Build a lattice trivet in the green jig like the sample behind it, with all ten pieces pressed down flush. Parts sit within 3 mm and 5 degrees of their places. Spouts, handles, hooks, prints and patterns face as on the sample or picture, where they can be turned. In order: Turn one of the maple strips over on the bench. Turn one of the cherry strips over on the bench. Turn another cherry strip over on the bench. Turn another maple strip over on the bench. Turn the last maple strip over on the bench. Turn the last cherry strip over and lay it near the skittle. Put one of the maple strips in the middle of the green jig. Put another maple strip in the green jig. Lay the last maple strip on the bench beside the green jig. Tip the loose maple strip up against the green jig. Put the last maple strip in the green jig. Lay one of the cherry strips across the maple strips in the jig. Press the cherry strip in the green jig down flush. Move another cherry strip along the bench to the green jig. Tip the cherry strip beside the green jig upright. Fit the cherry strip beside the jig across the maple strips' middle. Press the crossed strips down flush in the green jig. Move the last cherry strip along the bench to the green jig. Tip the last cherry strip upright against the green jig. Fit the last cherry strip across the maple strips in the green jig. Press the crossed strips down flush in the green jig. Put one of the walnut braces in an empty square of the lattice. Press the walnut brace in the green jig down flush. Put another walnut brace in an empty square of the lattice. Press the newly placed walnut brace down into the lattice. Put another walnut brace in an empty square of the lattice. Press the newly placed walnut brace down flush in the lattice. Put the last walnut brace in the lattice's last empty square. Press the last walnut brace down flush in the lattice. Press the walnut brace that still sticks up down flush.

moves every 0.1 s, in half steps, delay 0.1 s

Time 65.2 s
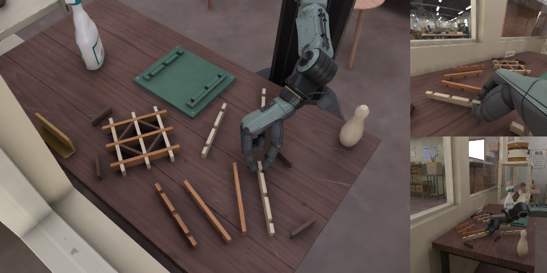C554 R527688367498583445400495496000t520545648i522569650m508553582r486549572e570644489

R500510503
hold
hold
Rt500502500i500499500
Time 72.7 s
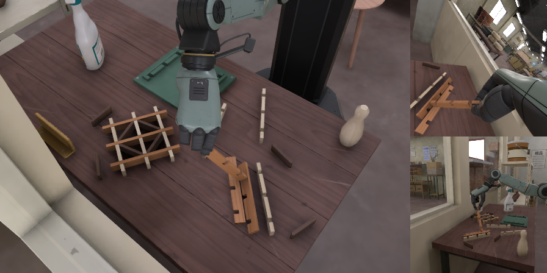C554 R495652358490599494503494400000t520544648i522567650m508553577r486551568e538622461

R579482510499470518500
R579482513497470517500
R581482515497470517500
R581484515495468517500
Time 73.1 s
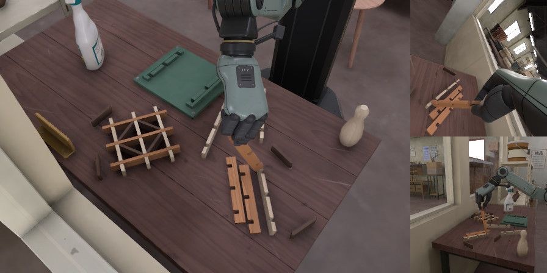C554 R512648361477596488528494404000t520544648i522567650m508554576r486551568e547629465

R579486513493468518500
R577488513492470517500
R577488513490470516500
R574488513490468516500
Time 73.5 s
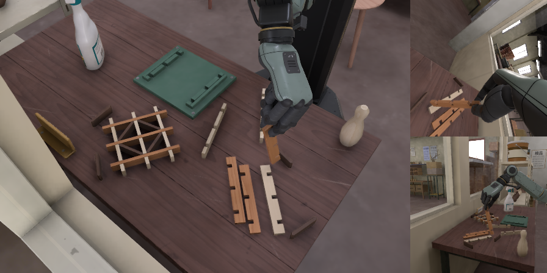C554 R529644364467591475550495414000t520544648i522567650m508554576r486551568e555634470

R569490515489468514500
R565492513487470513500
R561494512487470513500
R554494513486470514500
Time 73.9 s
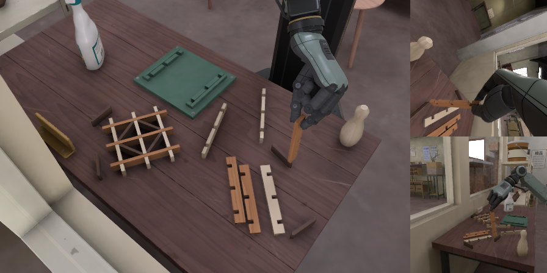C554 R545642366464584459570495429000t520544648i522567650m508554576r486551568e561639477

R550494512485468513500
R543498511485468510500t503511497
R535502509483468509500
R528504508483468509500
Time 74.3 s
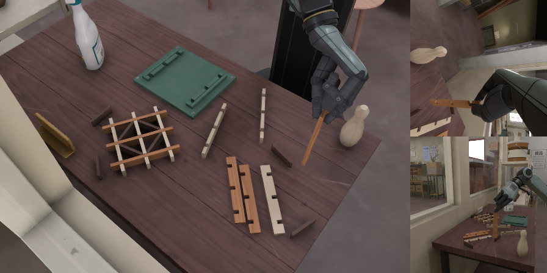C554 R555641368469574441585495448000t521544648i522567650m508555576r486551568e565642484

R521508507483470509500
R513512507482470507500
R506516506480468506500t501509497i501491497
R500516503480468503500t501510497i501490497
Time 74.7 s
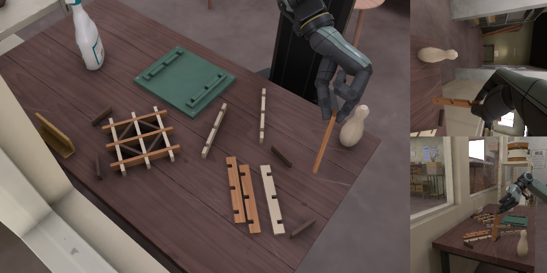C554 R560642369480563425596495471000t521544649i522567650m508555576r486551568e565644489

R496520501480470503500t502511496
R494522503480470503500t502507498i501493498
R494524503482470502500t501504499i500496499
R496524501482470499500i501495498m500499502r500500501
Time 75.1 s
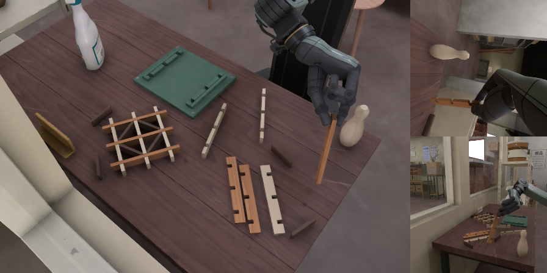C554 R560646369498550414600495495000t521545648i522568650m508554576r486551568e563644491

R494524500483472500500r500499502
R494520500486480500500m500499503
R497514500492486500500
hold
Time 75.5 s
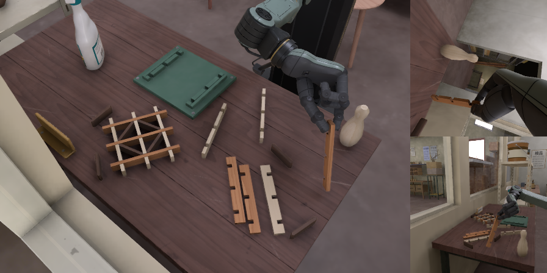C554 R560650369515540409599495514000t521544649i522568650m508553578r486550569e560643489

hold
hold
R500502506t500503499i500497499m500500501r500500501
R500504514m500500502r500500502
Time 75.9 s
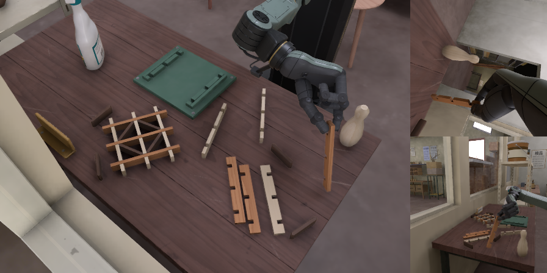C554 R560651369516539409599495516000t521544649i522568650m508553579r486550570e559643489

R498508528
R496510541m500500502r500499502
R496512555501500499500
R494516567506500500500
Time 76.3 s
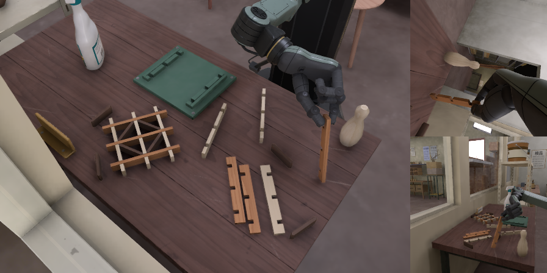C554 R559653377516539409599495515000t521544649i522568650m508553581r486550572e561644493

R494520569516500501500
R494524569525500503500
R494530567528500502500
R494538564528500502500
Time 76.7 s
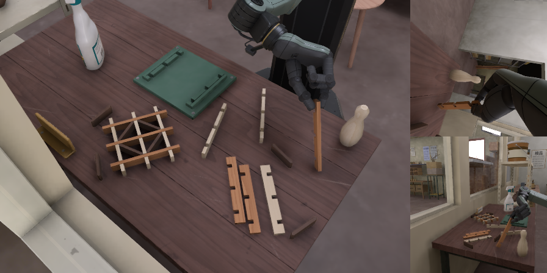C554 R558658392515551415599494514000t521544649i522568650m508553582r486549572e565646502

R494544558528498502500
R495552554530498504500
R496558547530500504500
R496562541530500501500
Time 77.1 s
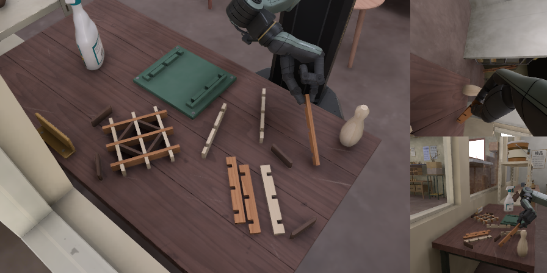C554 R557669406514568428599494514000t521544649i522568650m508553582r486549572e567647507

R496564533528500502500
R497562523525500503500
R499554516520500503500
R500544511513500501500
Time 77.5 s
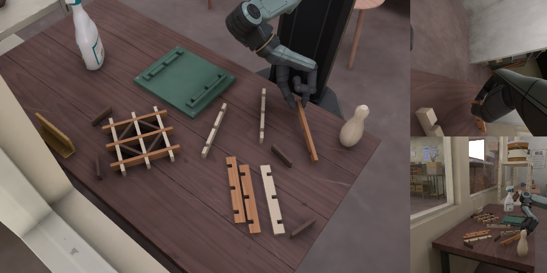C554 R556684413513581443599492512000t521544649i522568650m508553582r486549572e567647507

R500530508507500501500
R499518504
R499508501
hold
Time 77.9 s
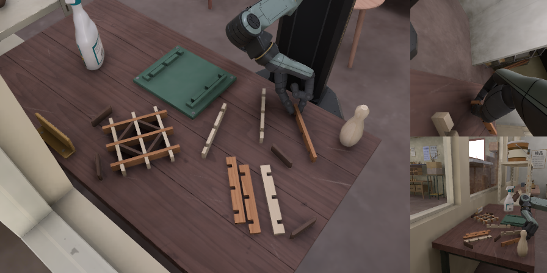C554 R556690414513583446599492512000t521544648i522568650m508553582r486549572e567647507

hold
Rt501502500i500497500r500500501
R501500499t500501500i500499500r500500501
Rt500499500i500500499r500500499
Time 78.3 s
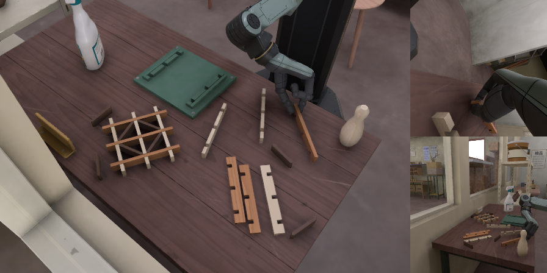C554 R556690415513583446599493512000t520544649i521569651m508553582r486549573e567647507

Rr500500499
Rt500499500i500501500
Rt500498500i500502500
Rt500496500i499504500
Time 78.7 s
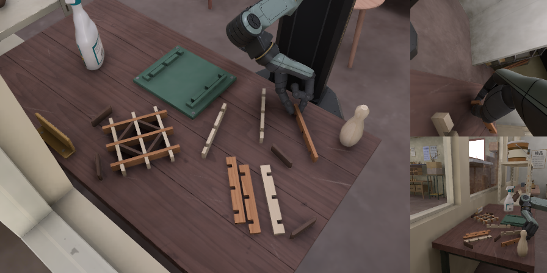C554 R556690414513584446599493512000t520543648i521570650m508553582r486549572e567647507

Rt500492500i499506500m500500502r500500502
Rt500492500m500499504r500499505
R500498500t500492500m500498505r500499506
R499492501m499499504r500499505e500492500
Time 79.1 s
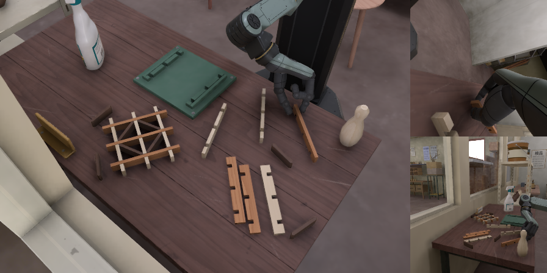C554 R556690414513583446599493512009t519536648i521575650m508553585r486549575e567647507

R500478500t500499500r500500503e500478500
R500462500t500502500m500501502e499464499
R500452500t500503500m500501502e499458499
R500450500e499458499
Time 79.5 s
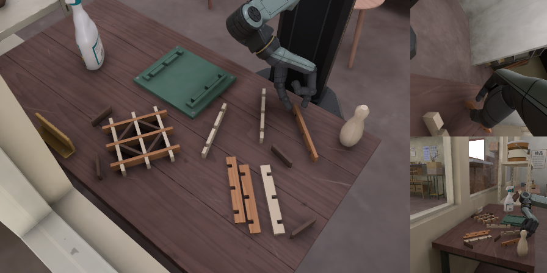C554 R556683414513583446599493512011t520534648i521576650m508552588r486548579e567643507

R500456500e500460500
R500468500e500460500
R500484500e500472500
hold
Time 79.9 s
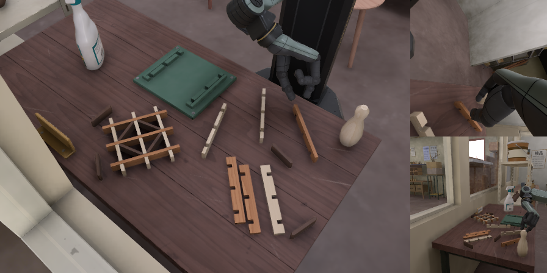C554 R556674414513583446599493512010t520536648i521576650m508553589r486548579e567634507

hold
R500500500
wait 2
Rt500497501i500505501m500500503
Rt499484503i500517502m499501518
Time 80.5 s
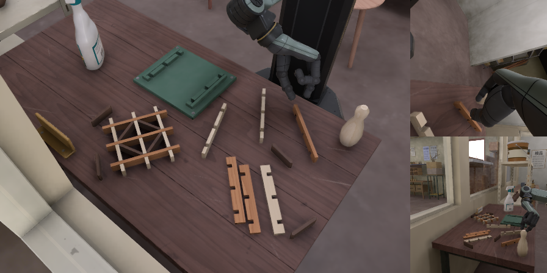C554 R556675414513583446599493512010t520536648i521576650m508553589r486548579e567632507

Rt499467502i505534502m498522545
Rt500461499i506535500m497559555
Rt501469497i505531497m500564541
Rt501480497i506517497m502551515
